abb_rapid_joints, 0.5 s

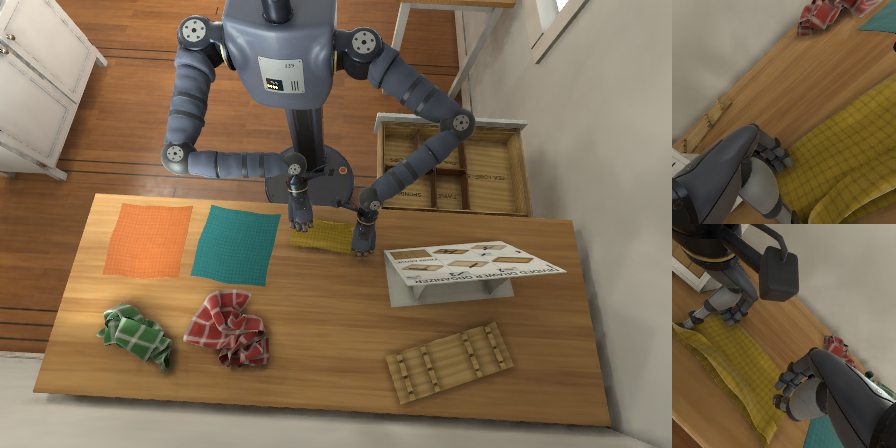R joints 76 8 -101 105 32 -82 92, 471 89 209, 7 -1 -100, 97 22 7, 4, tips 15 37 125, 21 56 126, 4 56 125, -13 56 121, -28 59 109. L joints 76 60 -103 109 41 -50 67, 526 261 161, -5 0 -100, -100 7 5, 61, tips 7 20 119, 21 -56 125, 4 -56 125, -12 -57 122, -28 -59 109. Torso joints 744. Base. Camera 788 196 1202, -30 -1 -95, -7 100 1
T_ROB_R: MoveAbsJ [76.4,8.2,-100.7,104.9,32.2,-82.3,92.2], vmax, fine, tool0;
T_ROB_R: g_MoveTo 3.6;
T_ROB_R: Set_thumb [15.4,37.2,124.7];
T_ROB_R: Set_index [21.2,56.1,125.6];
T_ROB_R: Set_middle [3.9,55.6,125.4];
T_ROB_R: Set_ring [-12.7,56.1,121.4];
T_ROB_R: Set_little [-28.0,58.7,108.9];
T_ROB_L: MoveAbsJ [75.7,59.9,-103.1,109.1,40.6,-50.1,66.8], vmax, fine, tool0;
T_ROB_L: g_MoveTo 60.9;
T_ROB_L: Set_thumb [6.6,20.3,118.9];
T_ROB_L: Set_index [21.1,-55.7,125.2];
T_ROB_L: Set_middle [4.0,-55.6,124.9];
T_ROB_L: Set_ring [-12.3,-56.6,122.0];
T_ROB_L: Set_little [-27.9,-58.6,109.5];
Set_torso [743.6];
Set_base [0.0,0.0,0.0];

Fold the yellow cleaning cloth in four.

T_ROB_R: MoveAbsJ [76.8,7.5,-98.9,98.2,39.9,-74.7,82.1], vmax, fine, tool0;
T_ROB_R: g_MoveTo 3.1;
T_ROB_R: Set_thumb [15.3,37.6,124.2];
T_ROB_R: Set_index [21.2,55.9,125.2];
T_ROB_R: Set_middle [3.9,55.5,125.4];
T_ROB_R: Set_ring [-12.7,56.8,121.3];
T_ROB_R: Set_little [-28.0,59.5,108.9];
T_ROB_L: MoveAbsJ [75.6,59.9,-103.2,109.0,40.6,-49.9,66.7], vmax, fine, tool0;
T_ROB_L: g_MoveTo 65.0;
T_ROB_L: Set_thumb [5.6,24.3,116.9];
T_ROB_L: Set_index [20.6,-55.9,125.0];
T_ROB_L: Set_middle [3.9,-56.3,125.2];
T_ROB_L: Set_ring [-12.3,-56.5,122.0];
